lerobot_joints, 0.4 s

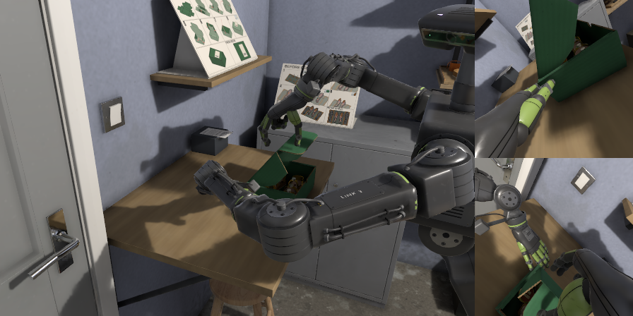R joints 105 14 -79 104 75 -92 74, 444 60 1137, -7 -3 -100, 96 26 -8, 66, tips 15 7 124, 24 88 125, 6 87 125, -10 40 66, -21 39 60. L joints 74 46 -81 81 115 -55 -56, 544 158 931, 3 -15 -99, -22 96 -16, 30, tips 56 -104 74, 27 -143 97, 4 -154 102, -18 -145 98, -40 -123 85. Torso joints 444. Base. Camera 95 968 1515, 43 -80 -41, -88 -48 1
{"right_j1.pos": 105.0, "right_j2.pos": 14.1, "right_j3.pos": -79.4, "right_j4.pos": 103.7, "right_j5.pos": 75.2, "right_j6.pos": -91.7, "right_j7.pos": 74.2, "right_grip.pos": 69, "right_thumb_x.pos": 15.1, "right_thumb_y.pos": 6.6, "right_thumb_z.pos": 124.3, "right_index_x.pos": 23.6, "right_index_y.pos": 87.5, "right_index_z.pos": 125.4, "right_middle_x.pos": 5.9, "right_middle_y.pos": 87.4, "right_middle_z.pos": 125.1, "right_ring_x.pos": -10.5, "right_ring_y.pos": 40.4, "right_ring_z.pos": 66.2, "right_little_x.pos": -21.4, "right_little_y.pos": 39.2, "right_little_z.pos": 59.8, "left_j1.pos": 73.7, "left_j2.pos": 45.5, "left_j3.pos": -80.6, "left_j4.pos": 80.8, "left_j5.pos": 115.2, "left_j6.pos": -54.6, "left_j7.pos": -55.8, "left_grip.pos": 31, "left_thumb_x.pos": 56.4, "left_thumb_y.pos": -103.7, "left_thumb_z.pos": 74.4, "left_index_x.pos": 26.9, "left_index_y.pos": -143.3, "left_index_z.pos": 97.0, "left_middle_x.pos": 4.4, "left_middle_y.pos": -153.5, "left_middle_z.pos": 101.7, "left_ring_x.pos": -17.8, "left_ring_y.pos": -144.8, "left_ring_z.pos": 97.7, "left_little_x.pos": -39.6, "left_little_y.pos": -122.8, "left_little_z.pos": 85.0, "t1.pos": 444.2, "forward.pos": 0.0, "left.pos": 0.0, "turn_left.pos": 0.0}

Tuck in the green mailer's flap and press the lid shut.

{"right_j1.pos": 101.4, "right_j2.pos": 15.1, "right_j3.pos": -83.9, "right_j4.pos": 110.7, "right_j5.pos": 64.6, "right_j6.pos": -88.3, "right_j7.pos": 80.8, "right_grip.pos": 68, "right_thumb_x.pos": 15.3, "right_thumb_y.pos": 6.6, "right_thumb_z.pos": 124.3, "right_index_x.pos": 23.6, "right_index_y.pos": 87.6, "right_index_z.pos": 125.3, "right_middle_x.pos": 5.9, "right_middle_y.pos": 87.2, "right_middle_z.pos": 125.1, "right_ring_x.pos": -10.6, "right_ring_y.pos": 40.5, "right_ring_z.pos": 66.2, "right_little_x.pos": -20.9, "right_little_y.pos": 38.4, "right_little_z.pos": 59.3, "left_j1.pos": 73.8, "left_j2.pos": 45.5, "left_j3.pos": -80.7, "left_j4.pos": 80.8, "left_j5.pos": 115.2, "left_j6.pos": -54.6, "left_j7.pos": -55.8, "left_grip.pos": 31, "left_thumb_x.pos": 55.5, "left_thumb_y.pos": -103.8, "left_thumb_z.pos": 73.7, "left_index_x.pos": 27.0, "left_index_y.pos": -143.2, "left_index_z.pos": 97.2, "left_middle_x.pos": 4.6, "left_middle_y.pos": -153.0, "left_middle_z.pos": 101.8, "left_ring_x.pos": -17.9, "left_ring_y.pos": -144.3, "left_ring_z.pos": 97.1, "left_little_x.pos": -38.8, "left_little_y.pos": -122.4, "left_little_z.pos": 85.1, "t1.pos": 444.2, "forward.pos": 0.0, "left.pos": 0.1, "turn_left.pos": 0.0}
